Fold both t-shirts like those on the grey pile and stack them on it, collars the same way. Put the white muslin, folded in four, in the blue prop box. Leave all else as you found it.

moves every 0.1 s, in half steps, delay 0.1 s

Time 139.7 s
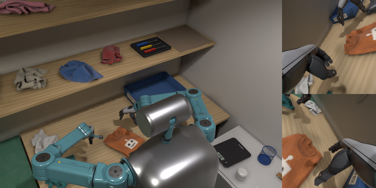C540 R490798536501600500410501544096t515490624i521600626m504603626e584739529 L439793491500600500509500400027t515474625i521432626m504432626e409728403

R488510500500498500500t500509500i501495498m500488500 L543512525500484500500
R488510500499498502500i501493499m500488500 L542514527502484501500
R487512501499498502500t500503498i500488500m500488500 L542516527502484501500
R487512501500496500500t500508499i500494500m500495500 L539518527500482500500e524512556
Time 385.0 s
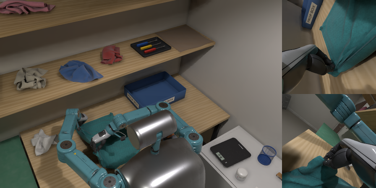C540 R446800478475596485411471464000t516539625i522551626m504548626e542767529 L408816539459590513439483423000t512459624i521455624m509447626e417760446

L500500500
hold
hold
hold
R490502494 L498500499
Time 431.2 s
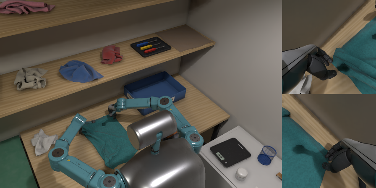C540 R462822567500600500446500584017t516531624i521563625m504563625e546758531 L410817528500600500553500415027t515474624i521433625m504432625e410763435

hold
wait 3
L501506503
L499512502
L500518500
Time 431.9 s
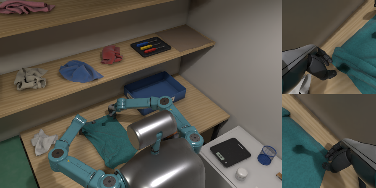C540 R462822567500600500446500584017t516531624i521563625m504563625e546758531 L410818528500600500553500415027t515474624i521433625m504432625e410763435

L500518500
L500518500
L500516500
L500512500
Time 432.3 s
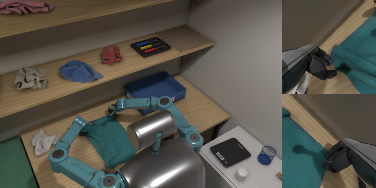C540 R462822567500600500446500584017t516531624i521563625m504563625e546758531 L410821528500600500553500415027t515474624i521433625m504432625e410765435

hold
L500508500
hold
L501506498
Li500499500
L500506500
hold
Li500499501
hold
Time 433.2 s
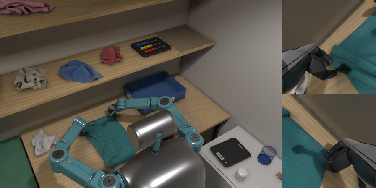C540 R462822567500600500446500584017t516531624i521563625m504563625e546758531 L410821528500600501553501415027t515474624i521433625m504432625e410765435

hold
L497506498
L490506496i501498500
L486506496
L484504495
L483504494
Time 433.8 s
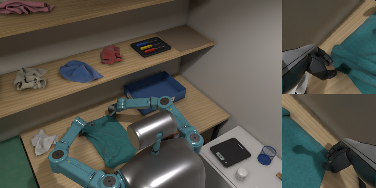C540 R462822567500600500446500584017t516531624i521563625m504563625e546758531 L409821528500600501553501415027t515474624i522433625m504432625e410765434

L482504495
L482504495i499499501
L482504495
L483506494
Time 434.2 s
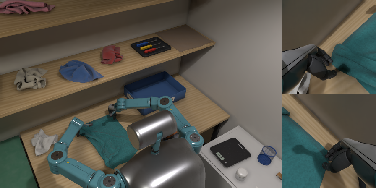C540 R462822567500600500446500584017t516531624i521563625m504563625e546758531 L406821527500600501553501415027t515474624i522432625m504432625e409765433

L483506494
L483506494
L484506495
Li500499500
